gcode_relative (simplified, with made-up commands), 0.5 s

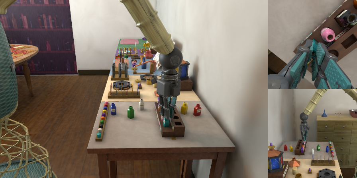R 785 -284 87, 0 -1 -100, 98 21 0, 10. Camera 430 -911 494, 29 87 -39, 95 -32 0

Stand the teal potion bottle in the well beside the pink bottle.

G91 G1 X-0.6 Y0.5 Z-5.5 A0.0 B0.0 C0.0 S29.1
